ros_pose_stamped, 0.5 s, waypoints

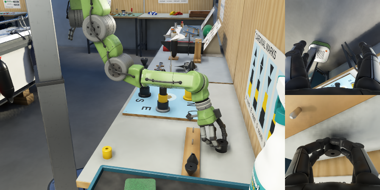R 436 -544 25, 23 -36 -90, 85 53 0, 0, tips 19 -11 140, 18 2 137, -18 28 146, -18 -27 146. L 146 622 257, 0 0 -100, 97 23 0, 126, tips 18 74 147, 18 -74 147, -18 -74 147, -18 74 147. Base. Camera -148 -1217 598, 35 85 -40, 92 -38 -1
right_pose: {position: {x: 0.4364, y: -0.5440, z: 0.0247}, orientation: {x: 0.473, y: 0.854, z: -0.104, w: 0.192}}
right_gripper: {position: 0.0000}
right_thumb: {thumb_x: 0.0186, thumb_y: -0.0111, thumb_z: 0.1404}
right_index: {index_x: 0.0184, index_y: 0.0020, index_z: 0.1369}
right_middle: {middle_x: -0.0184, middle_y: 0.0279, middle_z: 0.1460}
right_ring: {ring_x: -0.0184, ring_y: -0.0275, ring_z: 0.1458}
left_pose: {position: {x: 0.1461, y: 0.6217, z: 0.2572}, orientation: {x: 0.620, y: 0.784, z: 0.001, w: 0.000}}
left_gripper: {position: 0.1261}
left_thumb: {thumb_x: 0.0184, thumb_y: 0.0740, thumb_z: 0.1466}
left_index: {index_x: 0.0184, index_y: -0.0741, index_z: 0.1465}
left_middle: {middle_x: -0.0184, middle_y: -0.0741, middle_z: 0.1465}
left_ring: {ring_x: -0.0184, ring_y: 0.0741, ring_z: 0.1465}
base: {forward: 0.0000, left: 0.0000, turn_left: 0.000}

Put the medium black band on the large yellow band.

right_pose: {position: {x: 0.4404, y: -0.5200, z: 0.0741}, orientation: {x: 0.447, y: 0.868, z: -0.097, w: 0.194}}
right_gripper: {position: 0.0360}
right_thumb: {thumb_x: 0.0186, thumb_y: -0.0261, thumb_z: 0.1467}
right_index: {index_x: 0.0184, index_y: 0.0260, index_z: 0.1469}
right_middle: {middle_x: -0.0184, middle_y: 0.0239, middle_z: 0.1469}
right_ring: {ring_x: -0.0184, ring_y: -0.0247, ring_z: 0.1468}
left_pose: {position: {x: 0.1460, y: 0.6218, z: 0.2571}, orientation: {x: 0.620, y: 0.784, z: 0.001, w: 0.000}}
base: {forward: -0.0001, left: -0.0001, turn_left: 0.000}
